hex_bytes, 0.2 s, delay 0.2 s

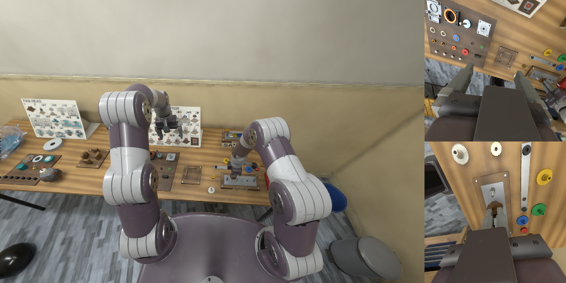R 127 751 385, 0 100 1, 5 -1 100, 11. L -216 556 504, 0 100 0, 100 0 9, 94. Base. Camera 861, 0 77 64, 100 0 0

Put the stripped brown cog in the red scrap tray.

5AD81A7CC800800800FFF804804802800800800000800800800
